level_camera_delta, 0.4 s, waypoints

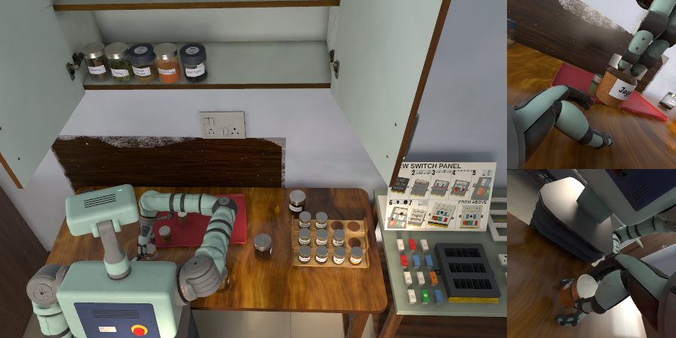R -458 1418 925, -1 100 0, -37 0 -93, 39, tips 12 11 104, 17 63 105, 3 63 105. L -462 1518 924, 92 34 21, 23 0 -97, 60, tips 13 -4 105, 18 -76 106, 4 -77 106. Base. Camera 2267, -3 73 69, 100 4 0

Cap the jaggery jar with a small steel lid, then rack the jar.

R499556498500443499485t502529493i500482495m501490497 L500500500500500500489t500495500i500505500m500508500 B500500500
